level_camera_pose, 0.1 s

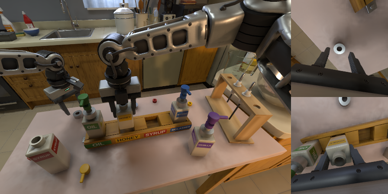R -72 306 285, 0 100 0, 98 0 22, 52. L -305 370 369, 0 100 0, -56 0 -83, 54. Base. Camera 425, 0 64 77, 100 0 0
R482576321500600500598500522052 L424593342500600500444500417054 B500500500

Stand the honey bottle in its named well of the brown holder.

R482577321500600500598500521046 L424593342500600500445500417054
